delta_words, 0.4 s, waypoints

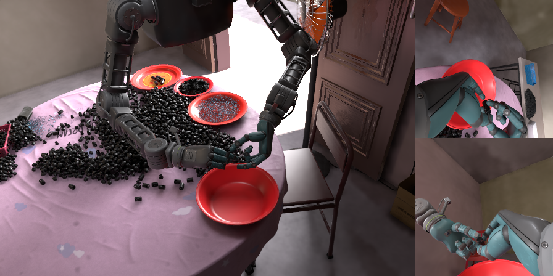R 13 655 723, 89 44 10, 39 -65 -65, 3, tips 15 34 124, 16 60 125, 7 45 65, -10 42 58. L 27 654 728, -93 17 -34, -34 -76 55, 22, tips 15 -21 124, 15 -73 126, 6 -43 75, -10 -40 66. Base. Camera 807, -6 62 78, 100 9 0

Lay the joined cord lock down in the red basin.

R right 0 close 3t501506498i501494498m500500500r500500499 L left 2 near 1 tipaway 0 close 2t500498500i500503500m500500501r500500500
